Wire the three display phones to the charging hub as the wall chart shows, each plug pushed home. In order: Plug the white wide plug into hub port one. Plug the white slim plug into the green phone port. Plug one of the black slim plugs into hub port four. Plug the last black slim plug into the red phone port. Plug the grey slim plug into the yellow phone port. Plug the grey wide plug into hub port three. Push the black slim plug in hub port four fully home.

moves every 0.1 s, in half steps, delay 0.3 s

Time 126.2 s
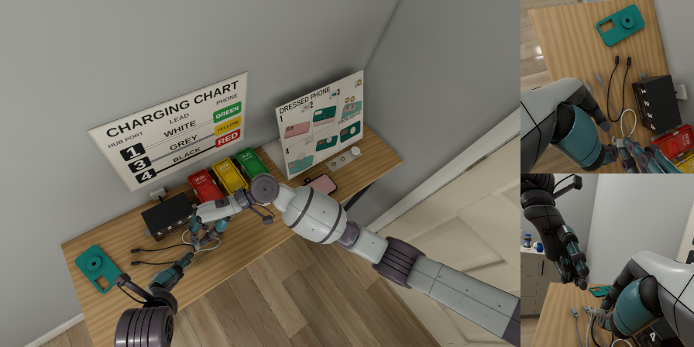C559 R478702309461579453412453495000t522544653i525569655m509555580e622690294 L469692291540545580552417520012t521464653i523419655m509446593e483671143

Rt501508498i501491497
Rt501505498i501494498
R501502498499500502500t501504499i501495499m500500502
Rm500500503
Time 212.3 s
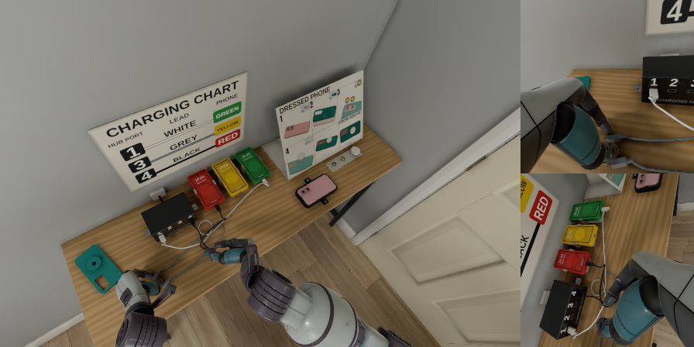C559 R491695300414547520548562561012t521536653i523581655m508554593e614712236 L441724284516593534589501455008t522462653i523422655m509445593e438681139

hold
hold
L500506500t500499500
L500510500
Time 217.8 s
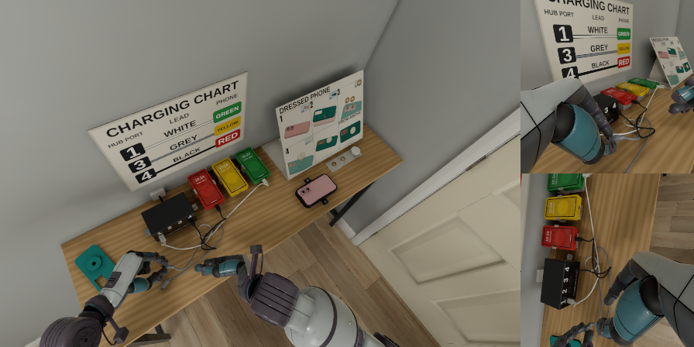C559 R486691287408537510538581544012t521536653i523581655m508554593e610714232 L453702289551581529508529405000t522454653i524430655m509444579e426664136

R488524499496500502500 L517492508524526498500
R485532503497500500500 L516492505526526500500
R485536506e505502494 L514492505523522500500
R492524504 L509498505514514498500
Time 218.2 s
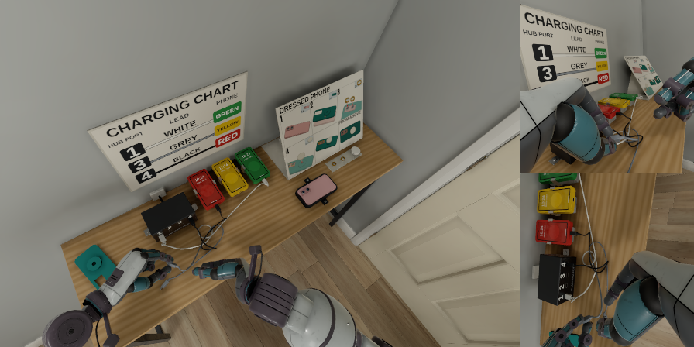C559 R484693285407535508535584540012t521536653i523581655m508554593e609715229 L457700291557576531488545411000t522454653i524430655m509444579e432672140

R499508502 L504500501
Lt501494499i501507498
Lt501497499i501504498m500500501
Li501504499m500501502
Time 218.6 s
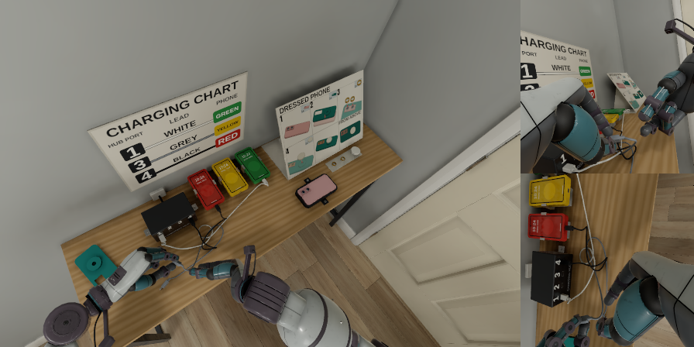C559 R481699286407535508535585539012t521536653i523581655m508554593e609715228 L459699292562571534476558422000t522454653i524430655m509444579e437678145

Lt501496499m500501503
R494496511503498500500 Lm500501503
R484484528511492499500
R472482534514490498500
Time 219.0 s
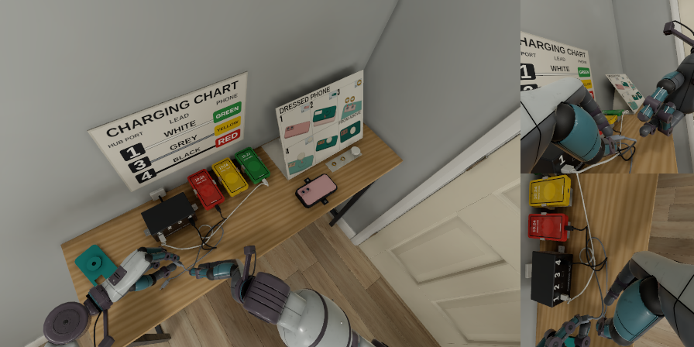C559 R481699286407535508535585539012t521536653i523581655m508554593e609715228 L460699291563571533476558422000t522455653i525430655m509444580e437679145

R460492525510494497500
R459506511504498498500e472490516
R463512499
R472516494
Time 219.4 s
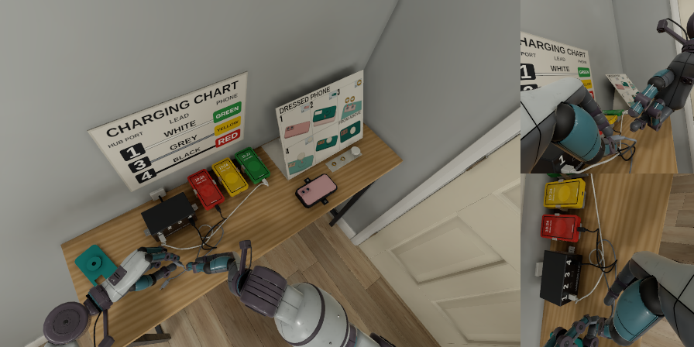C559 R478697291407535506534582546012t521536653i523581655m508554593e607713233 L460699292562571533476558422000t522455653i525430655m509445583e437679145

R478518486
R484514488
R492506494
hold
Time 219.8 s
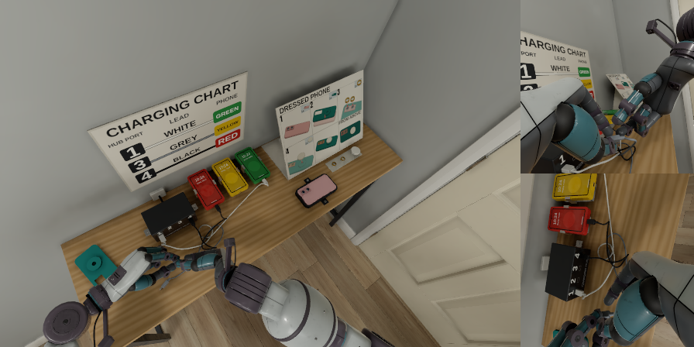C559 R470699292407536506534581548012t521536653i523581655m508554593e602712234 L460699292563571533476558422000t522455653i525430655m509445583e437679145

hold
hold
R500504500499498502500
R499508502498498503500i500498500
Rt500503500i500495500
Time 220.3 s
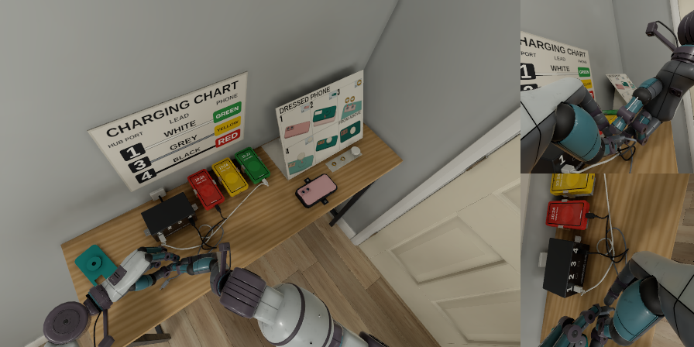C559 R468701290407536506534581548012t521536653i523581655m508554593e601712233 L460699292563571533476558422000t522455653i525430655m509445583e437679145

R500502500i500495500
Rt500503501i501494500
Rt500503500i501495500
Rt500504500i501494500
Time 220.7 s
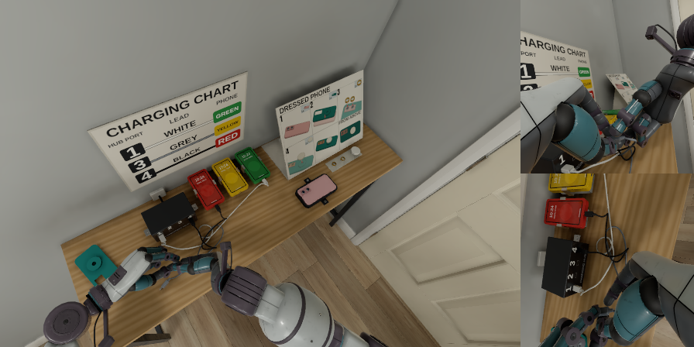C559 R468702290406535505533582547010t521536653i523579655m508554593e601713232 L460699292563571533476558422000t522455653i525430655m509445583e437679145

Rt500505500i500500499
Ri500501499
Rt500504500
Rt500501500i500497500
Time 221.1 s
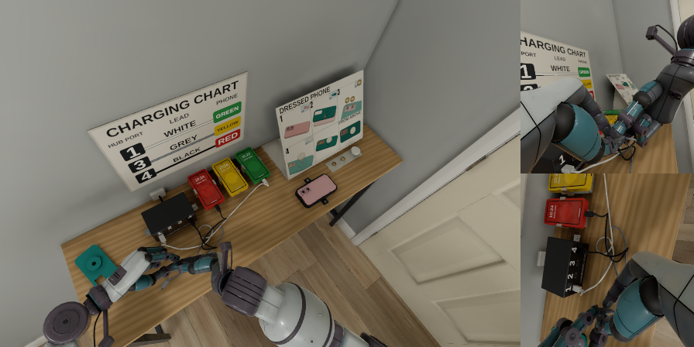C559 R468702290406535505533582547004t522540653i524574656m508554593e601713232 L460699292562571533476558422000t522455653i525430655m509445583e437679145

Rt500505498i501492498m500500497
Rt501509497i502488497m500499496
Rt501510496i502488496m500499496
Rt501510497m500500496
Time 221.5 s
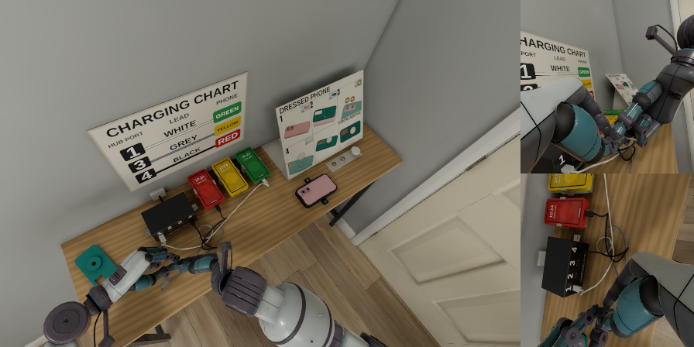C559 R468702290406535505533582547000t522544653i524575655m508554593e601713232 L460699292563571533476558422000t522455653i525430655m509445583e437679145

Rm500500496
Rm500500496
Rm500500496
Lt500497499i500503499m500500501
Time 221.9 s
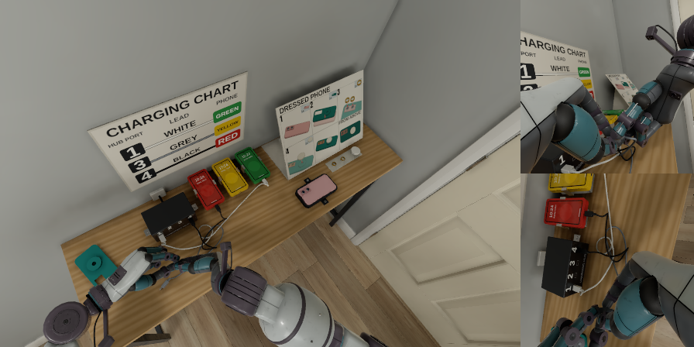C559 R468702290406535505533582547000t522545653i524573655m508554588e601713232 L460699292563571533476558422000t522455653i525430655m509445583e437679145

Rm500500496 Lt500499500i500501500m500500501
Lt500501500i500499500m500500499
Rm500501497 Lm500500499
Lt500501500i500499500
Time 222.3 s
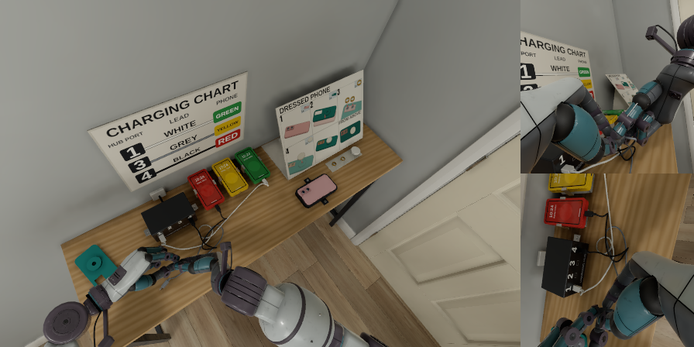C559 R468702290406535505533582547000t522545653i524573655m509554584e601713232 L460699292563571533476558422000t522455653i525430655m509445583e437679145

Lt500501500i500499500
Rm500501499 Lt500503500i500497500
Lt500506500i499493500m500500503
Lm500500506
